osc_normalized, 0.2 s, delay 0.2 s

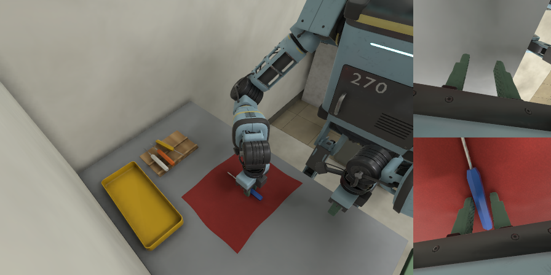R 428 -180 13, 0 0 -100, -100 3 0, 26. L 338 59 90, 0 0 -100, -100 3 0, 40. Base. Camera 806 45 772, -44 -50 -74, -71 71 -6

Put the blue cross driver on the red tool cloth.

[0.027, -0.118, 0.170, 0.027, 0.013, 0.028, 0.42, 0.000, 0.000, 0.000, 0.000, 0.000, 0.000, 0.28, 0.000, 0.000, 0.000]
